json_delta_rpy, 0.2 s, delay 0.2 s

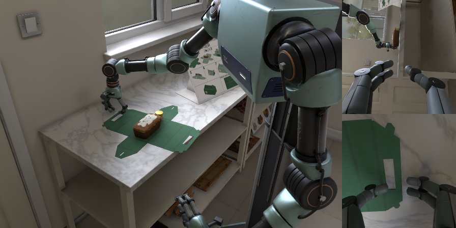R 492 -537 17, 1 0 -100, 77 -64 1, 34, tips 0 -29 129, 12 22 131, -12 22 131. L 291 78 0, 27 -96 0, 0 0 -100, 24, tips 0 21 146, 12 -20 147, -12 -20 147. Base. Camera 451 734 748, -16 -84 -51, -98 18 1

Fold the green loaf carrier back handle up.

{"right": {"position": {"x": 0.1, "y": 0.8, "z": -3.5}, "grip": 0.19, "thumb": {"thumb_x": 0.0, "thumb_y": 3.3, "thumb_z": -1.0}, "index": {"index_x": 0.0, "index_y": -1.8, "index_z": -1.1}, "middle": {"middle_x": 0.0, "middle_y": -1.8, "middle_z": -1.2}}}
